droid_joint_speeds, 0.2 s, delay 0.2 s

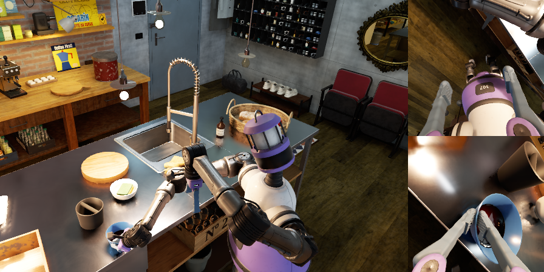R joints 84 3 -97 57 44 -93 -101, 678 -128 40, 47 -54 -70, -47 -82 32, 2. L joints 132 11 -93 87 -49 97 -102, 377 -2 341, 0 0 -100, 0 -100 0, 100. Torso joints 259. Camera 650 917 1190, -27 -82 -51, -96 28 5

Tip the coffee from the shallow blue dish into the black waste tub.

[0.21, 0.07, 0.11, 0.00, 0.08, -0.07, -0.25, 1.00, 0.00, 0.00, 0.00, -0.01, 0.00, 0.00, 0.00, 0.00, 0.000]
